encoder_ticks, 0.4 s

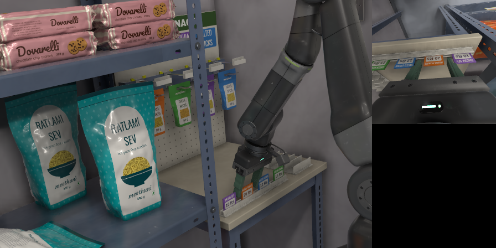R joints -27 23 121 -7 17 13, 428 108 43, 31 12 -94, -35 94 0, 65. Torso joints 332. Base. Camera -539 658 547, 89 -36 -27, -40 -91 -10
1737,2309,3419,1967,2246,2199,65,332,0,0,2048

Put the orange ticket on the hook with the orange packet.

1734,2309,3424,1947,2239,2221,47,332,0,0,2048
